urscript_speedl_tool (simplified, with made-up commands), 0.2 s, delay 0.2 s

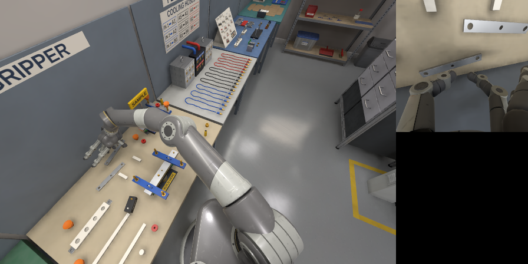R -514 804 471, -40 91 -7, -48 -27 -83, 24, tips 0 -25 176, 30 125 157, 0 22 178, -30 125 157. Base. Camera 1725, 0 80 59, 100 0 0

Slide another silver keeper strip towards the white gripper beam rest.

speedl(in_tool([0.002, -0.003, 0.081, 0.00, 0.00, 0.00]), a=5)
rq_move(214)
set_thumb([0.000, 0.000, 0.000])
set_index([0.000, 0.000, 0.000])
set_middle([0.000, 0.000, 0.000])
set_ring([0.000, 0.000, 0.000])
set_base([0.000, 0.000, 0.00])
